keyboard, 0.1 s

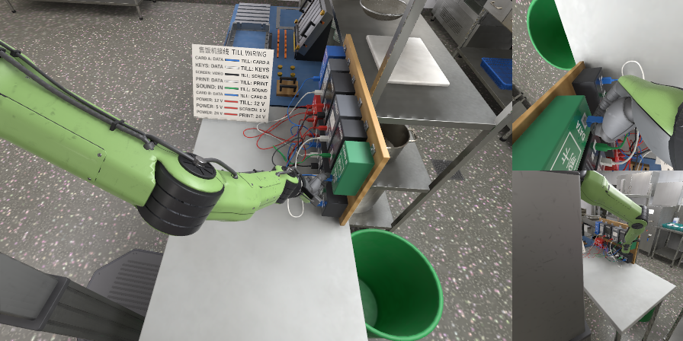R 216 606 437, 76 9 64, -6 100 -7, 0, tips 13 38 123, 16 60 125, 7 45 63, -10 43 56. Base. Camera 1628, 2 79 61, 100 -2 0

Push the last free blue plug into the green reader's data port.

> index 1 -1 -1
